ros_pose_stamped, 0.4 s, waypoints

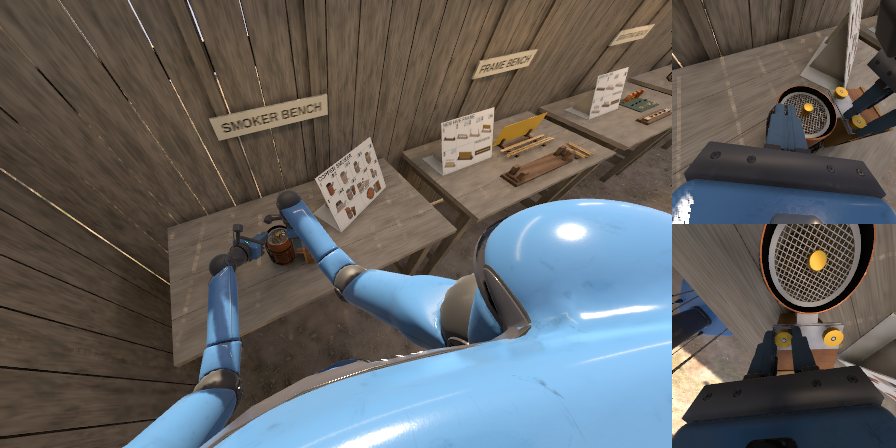R 598 -103 169, 0 0 -100, 96 -29 -1, 24. L 665 11 188, 64 -58 -50, -67 -74 0, 3. Base. Head -25 52. Camera 98 -32 904, 56 -26 -79, -42 -91 0
right_pose: {position: {x: 0.5984, y: -0.1026, z: 0.1692}, orientation: {x: -0.802, y: -0.597, z: 0.001, w: 0.003}}
right_gripper: {position: 0.0237}
left_pose: {position: {x: 0.6649, y: 0.0113, z: 0.1878}, orientation: {x: 0.806, y: -0.313, z: 0.469, w: 0.181}}
left_gripper: {position: 0.0026}
base: {forward: 0.0000, left: 0.0000, turn_left: 0.000}
head: {pan: -0.437, tilt: 0.910}

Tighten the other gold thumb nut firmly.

right_pose: {position: {x: 0.5995, y: -0.1030, z: 0.1688}, orientation: {x: -0.802, y: -0.598, z: 0.001, w: 0.003}}
right_gripper: {position: 0.0387}
left_pose: {position: {x: 0.6648, y: 0.0111, z: 0.1872}, orientation: {x: 0.807, y: -0.313, z: 0.468, w: 0.181}}
left_gripper: {position: 0.0062}
base: {forward: 0.0002, left: 0.0000, turn_left: 0.000}
